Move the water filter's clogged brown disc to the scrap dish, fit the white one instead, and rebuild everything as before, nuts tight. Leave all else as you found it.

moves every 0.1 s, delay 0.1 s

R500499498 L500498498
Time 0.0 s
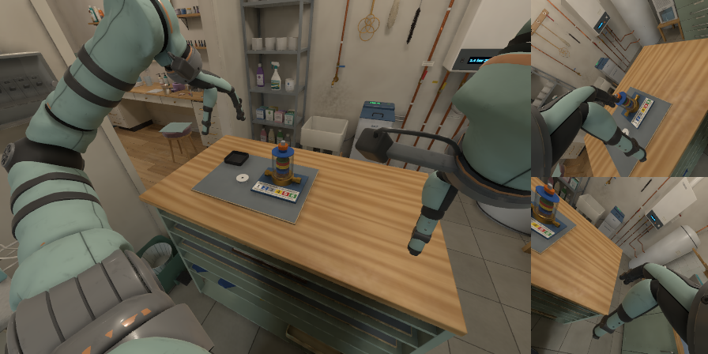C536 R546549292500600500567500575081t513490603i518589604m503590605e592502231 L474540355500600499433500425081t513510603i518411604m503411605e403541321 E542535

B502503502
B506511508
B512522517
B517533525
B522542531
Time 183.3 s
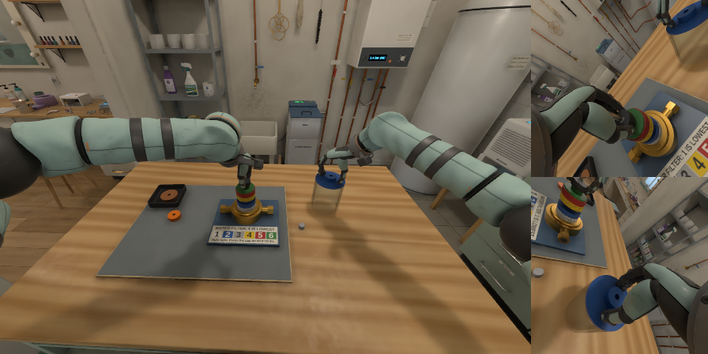C536 R548589374500600500431500572047t513509605i518569606m504570605e596556293 L483584361499600500473499404024t514478604i517442605m503442605e416529298 E501528

L499498499500553499500t501467485i499524490m501510496
L499498499500538499500t500468485
L499498498501517499500t497469486i500523491
Lt495469486i503524491
L500498498
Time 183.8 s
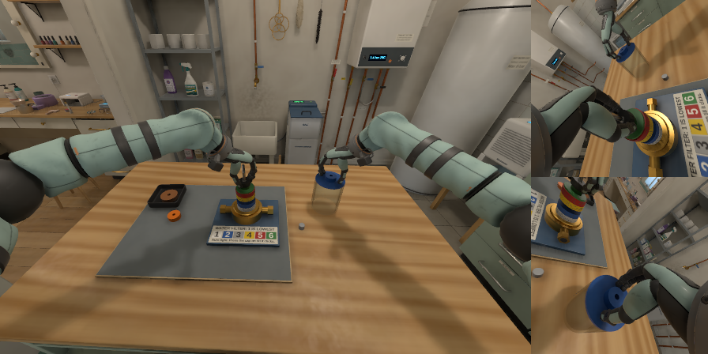C536 R548589374500600500431500572047t513509605i518569606m504570605e596555292 L482583361500600501420500439022t519477604i515442605m503444604e409541298 E501528

L500498498t492471487i501523491m501508497
L500498498499516500500t491472488i501522492
L500498498499538501500t490473488i500521492m501507497
L499498498500551501500t490474489i499520493
L500498498500554500500t490475489
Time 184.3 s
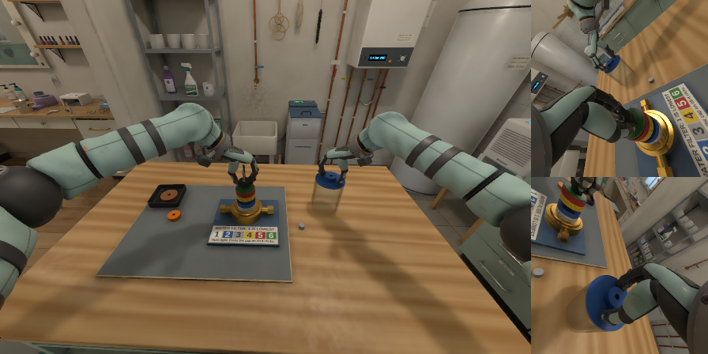C536 R548589374500600500431500572047t513509605i518569606m504570605e596555292 L482583361499600500404499471022t515477604i517441605m503443604e412545300 E501528

L501498496500539499500t494475489i501523492
Lt494473488i501525491m501508497
L500498494501505501500t493472487
hold
Rt500501500m499499501 Lt495474490i500522492m501506498
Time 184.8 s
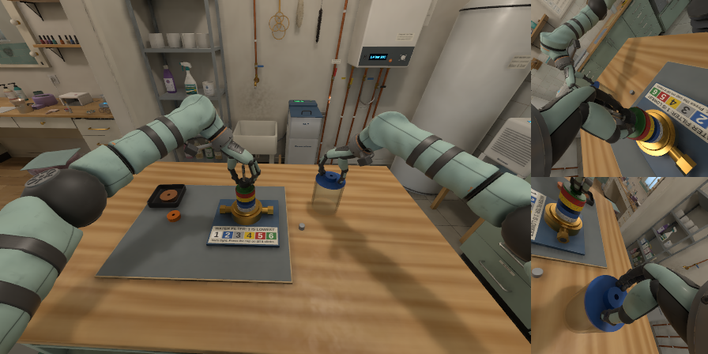C536 R548589373500600500431500572048t513509605i518570606m504570605e596555291 L482583361501600500401501515022t516477604i517440605m502445604e424549303 E501528

Rt500507500i500494500m500493500 Lt495488497i500510498m501502499
Rt500512500i500488500m500488500 Lt500501500i500499500m500499500
Rt500511500i500488500m500488500
Rt500502500i500498500m500499500 Lt500501500i501498500m500498500
Rt500508498i500495498m500499499 Lt500501500i500498500m500498500
Rt501516495i500490497m500497498 Lt500503500i500496500m500497500
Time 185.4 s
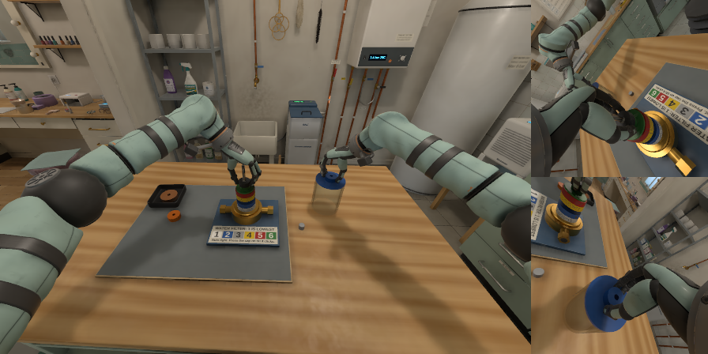C536 R548589374500600500431500572030t513518605i518561606m503560606e596555292 L483583360500600500401500516027t516480604i517439605m502442605e424549304 E501528

Rt502519495i500487497m500494498 Lt498510500i500491500m501490500
Lt497510500i501492500m501489500
Rt501515496 Li501496500m501492501
Rt501513497i499490498
hold
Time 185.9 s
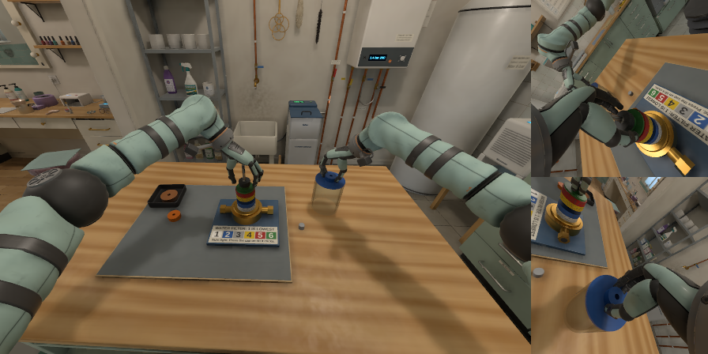C536 R548589374500600500431500572027t513520604i519560605m503559605e596556293 L482583361500600500401500516047t514490604i517430605m503431605e425549304 E501528

Lt499501500
L499489498500498500500
L499475498500496500500
R498489498 L500465498500495500500e506488500
R495475497 L500459498500494500500
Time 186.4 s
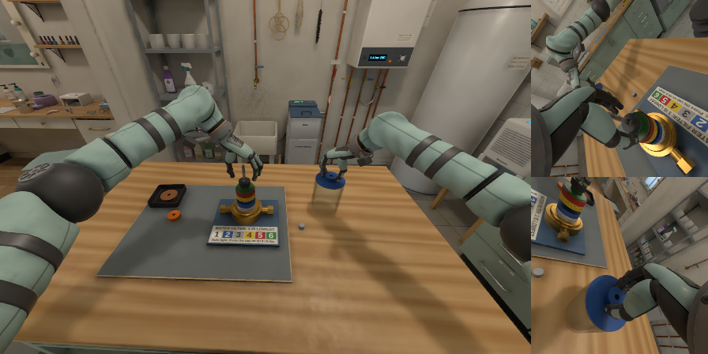C536 R548589374500600500431500572027t513520604i518560605m503559605e596556292 L482576361500600500401500512049t513491604i518430606m503430606e424546304 E501528

R486462495t502514496i499489497 L492460497500491500500
R475453493t502516496i499488497 L481466496500488500500
R465448492t502518495i499487497m501494499 L465484495500484499500
R460448491t502519494i499486496 L451506493500479499500
R457450491 L444522492500475500500
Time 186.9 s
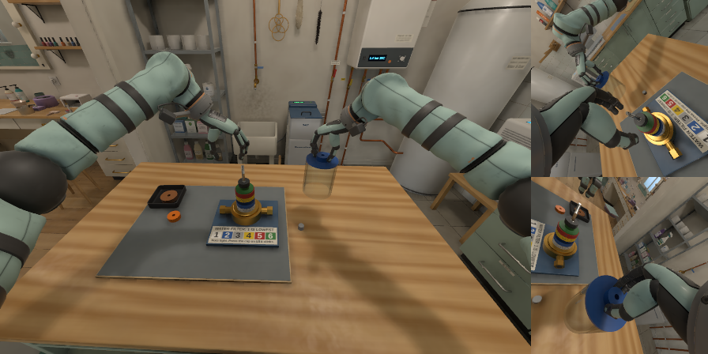C536 R536567372500600500431500572027t513520604i518559605m503559605e590545295 L471563360500600500401500488049t513491604i518430606m503430606e415540301 E501528

R456452490m500494498 L445530492500472500500
R456455489 L449535493500471500500
R456457489 L452537493500471500500e460508467
R454460489 L453539493500471500500
R451464488 L454540493500472500500
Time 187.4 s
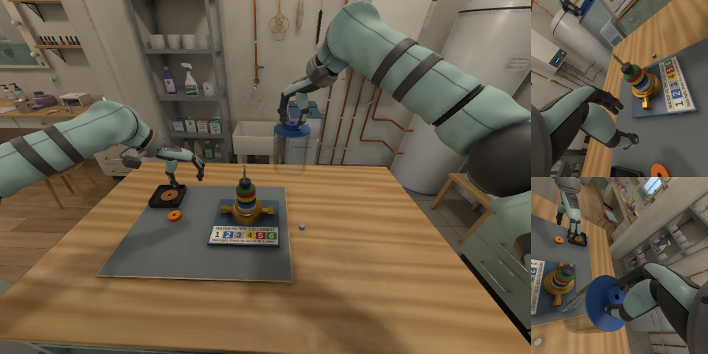C536 R512542367500600500431500572026t513520604i518559605m503559605e573529299 L443582356500600500421500438049t513491604i518430606m503430606e387546284 E501528

R449473488 L458540494500475500500
R449484488 L462540494500478500500
R459496490 L472533495500483500500
R474504493 L484523497500490500500
R489505496 L494513498500495501500
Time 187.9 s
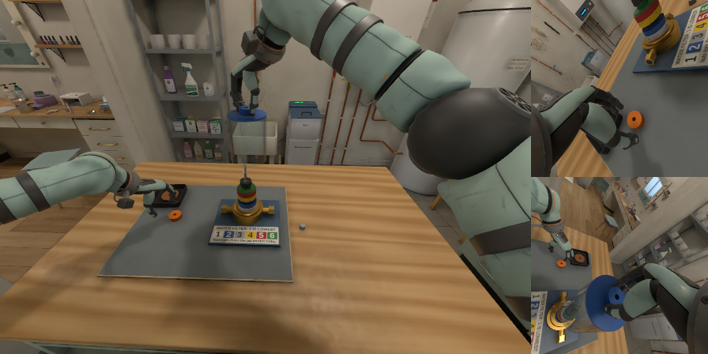C535 R486534362500600499431501572026t513520604i518559605m503559605e550521297 L423603354501600500453500412049t513491604i518430606m503430606e377549270 E501528

R497503497 L499505499500497501500
R500500497 L500500499
L500499498
hold
hold
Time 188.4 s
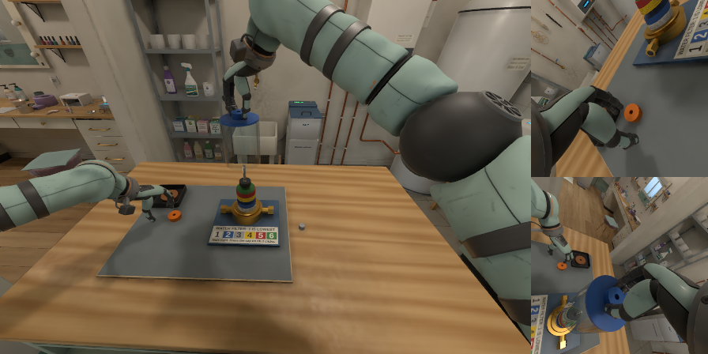C536 R483536361500600500431500572026t513520604i518559605m503559605e547521297 L421606353500600500456500410049t513491604i518430606m503430606e375551269 E501528

hold
hold
hold
hold
R502498497 L502498499
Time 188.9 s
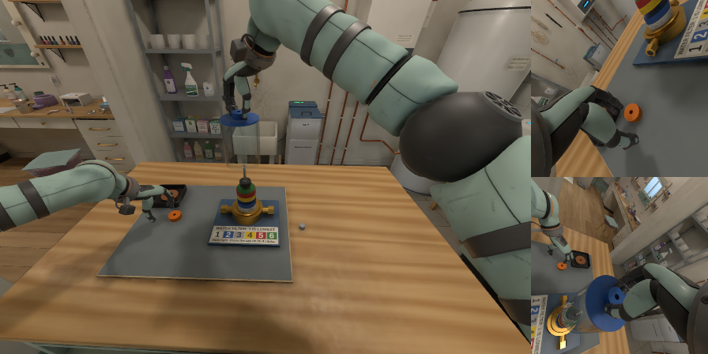C536 R483536361500600500431500572026t513520604i518559605m503559605e547521297 L421606353500600500456500410049t513491604i518430606m503430606e375551269 E501528

R503498497 L503498500
L503497500
R503498498
hold
Rt501519495m501493497 L501498498
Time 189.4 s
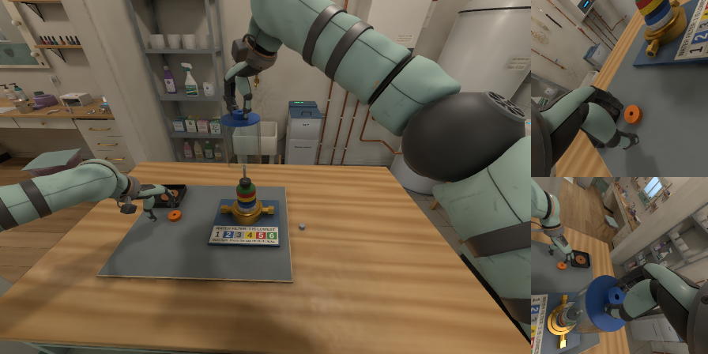C536 R484536361500600500431500572026t513520604i518559605m503559605e548522297 L422606354500600500456500410049t513491604i518430606m503430606e376551269 E501528

R501504497e502500500 L502498500500504500500
R501516497 L503498505500512500500
R502529498 L505499509500520500500
R503541499 L506499512500525500500
R502545498 L506498513500526500500
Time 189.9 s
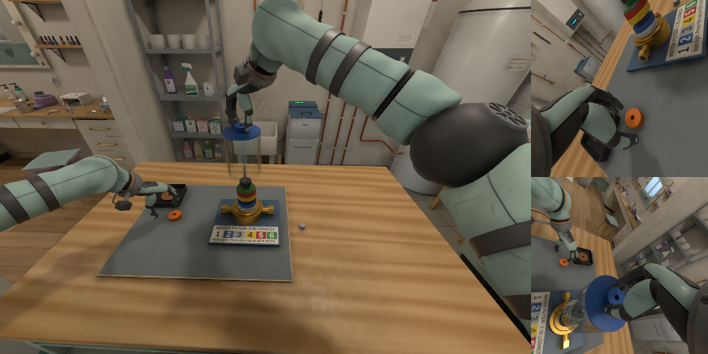C536 R484546361500600500431500572026t513519604i518559605m504558605e553525299 L423606357500600500437500422049t513491604i518430606m503430606e378553273 E501528

R501540497 L505498510500522500500
R501531497 L504498506501516500500
R501519497 L503498501501508501500
R501509497
R501502497
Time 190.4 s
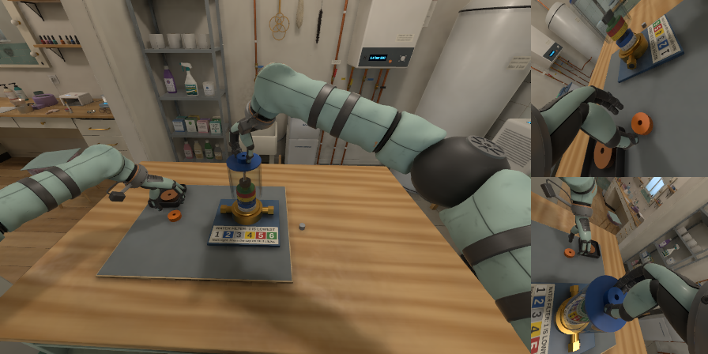C536 R484564360500600500431500572026t513519604i518559605m504558605e559535302 L425606361500600500417500444049t513491604i518430606m503430606e384559280 E501528

L500498499500500500500
R502498499
hold
hold
hold
